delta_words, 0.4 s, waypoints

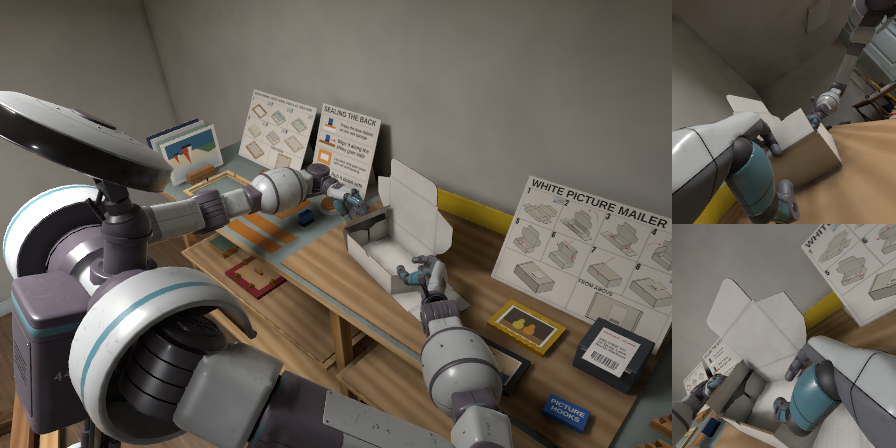R 118 858 1010, -62 28 74, 77 1 64, 12, tips 25 42 148, 22 99 150, 7 49 79. L 4 875 1264, 47 69 -55, -45 72 53, 24, tips 24 -27 133, 25 -89 135, 8 -54 93. Base. Camera 938, -5 57 82, 100 9 0

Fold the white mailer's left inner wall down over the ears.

R right 1 down 18 tipaway 0t482500498i499499500m500500500 L right 28 up 15 near 44 tipaway 6 cw 3 tipleft 5 open 1t500500500i500499500m500500500 B500500500
